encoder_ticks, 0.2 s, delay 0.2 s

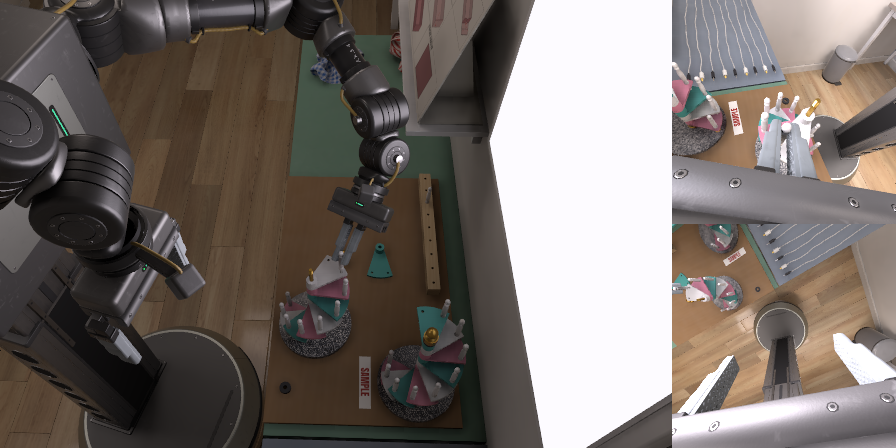R joints 155 14 -125 127 -40 41 -158, 369 -118 575, 0 0 -100, 0 -100 0, 110. L joints 77 46 -107 89 -35 36 37, 497 195 250, -16 -77 -62, -98 21 0, 8. Torso joints 921. Base. Camera 651 -323 1140, -17 54 -82, 96 29 -1
3806,2209,628,3493,1597,2518,254,110,2923,2574,835,3056,1650,2454,2469,8,921,0,0,2048

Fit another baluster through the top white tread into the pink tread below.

3805,2209,628,3494,1597,2517,254,110,2915,2566,823,3040,1664,2459,2463,0,921,0,0,2048
